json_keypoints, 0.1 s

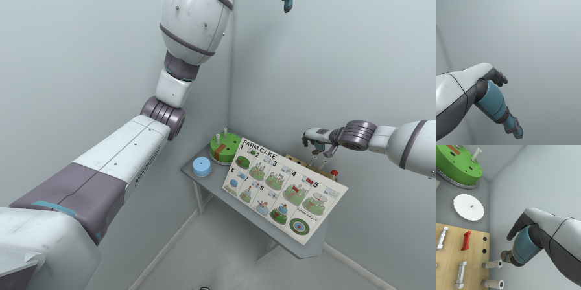R 688 -392 153, 22 -26 -94, 86 50 7, 18, tips 21 31 153, 23 85 155, 9 54 93. L 732 -119 720, 38 -55 -74, -79 22 -57, 119, tips 22 14 152, 30 -130 154, 6 -130 154. Base. Camera 122 10 689, 70 9 -71, 13 -99 0
{"right": {"points": [661.5, -360.7, 265.5, 672.0, -401.5, 151.6, 704.7, -382.5, 154.1], "thumb": [21.4, 31.1, 153.0], "index": [22.7, 84.8, 155.1], "middle": [8.6, 54.2, 93.0]}, "left": {"points": [686.7, -53.0, 808.6, 677.1, -103.9, 680.0, 787.1, -135.0, 759.1], "thumb": [21.5, 13.6, 151.9], "index": [29.9, -129.6, 153.6], "middle": [5.8, -130.1, 154.5]}, "base": [0.0, 0.0, 0.000]}

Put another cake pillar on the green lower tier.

{"right": {"points": [660.6, -394.3, 250.6, 669.1, -435.6, 136.6, 702.9, -418.1, 139.2], "thumb": [21.5, 31.1, 153.0], "index": [22.6, 85.0, 155.0], "middle": [8.6, 54.5, 92.6]}, "left": {"points": [687.1, -53.1, 808.4, 677.4, -103.9, 679.7, 787.4, -135.0, 758.8], "thumb": [21.3, 13.5, 151.9], "index": [29.9, -129.5, 153.6]}, "base": [0.1, 0.0, 0.000]}
